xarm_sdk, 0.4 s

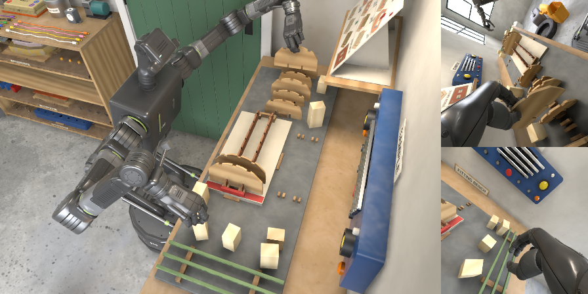R 455 -439 240, 3 0 -100, 100 0 3, 16, tips 15 32 124, 24 62 125, 7 62 125, -10 40 66, -21 39 60. L 526 417 222, 42 0 -91, 0 100 -1, 2, tips 15 -38 124, 23 -55 125, 6 -55 125, -10 -42 56, -21 -40 52. Base. Camera 755 -819 1071, -30 58 -76, 92 37 -8
right.set_servo_cartesian([454.6, -439.2, 240.5, 178.1, 0.1, 90.1])
right.set_gripper_position(137)
right.move_thumb(14.8, 31.8, 124.2)
right.move_index(23.8, 62.2, 125.3)
right.move_middle(6.6, 62.3, 125.2)
right.move_ring(-9.7, 40.0, 65.7)
right.move_little(-21.0, 38.6, 59.6)
left.set_servo_cartesian([526.0, 416.9, 222.4, -179.7, 24.8, -179.6])
left.set_gripper_position(15)
left.move_thumb(15.2, -38.0, 123.9)
left.move_index(23.1, -54.8, 125.4)
left.move_middle(6.1, -54.7, 125.0)
left.move_ring(-10.1, -41.5, 56.4)
left.move_little(-21.4, -40.3, 51.7)
base.move(0.0, 0.0, 0.0)

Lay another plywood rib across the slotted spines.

right.set_servo_cartesian([455.0, -439.3, 240.8, 178.0, 0.0, 90.1])
right.set_gripper_position(134)
right.move_thumb(14.8, 31.9, 124.3)
right.move_index(23.8, 62.3, 125.3)
right.move_middle(6.5, 61.5, 125.1)
right.move_ring(-9.8, 40.8, 65.1)
right.move_little(-20.6, 38.5, 59.0)
left.set_servo_cartesian([515.8, 314.0, 239.3, -179.3, 24.7, -179.9])
left.set_gripper_position(0)
left.move_thumb(16.0, -48.0, 120.7)
left.move_index(22.5, -49.5, 123.4)
left.move_middle(5.7, -49.9, 122.9)
left.move_ring(-10.1, -43.5, 55.6)
left.move_little(-21.2, -40.8, 51.3)
base.move(-0.1, 0.0, 0.0)
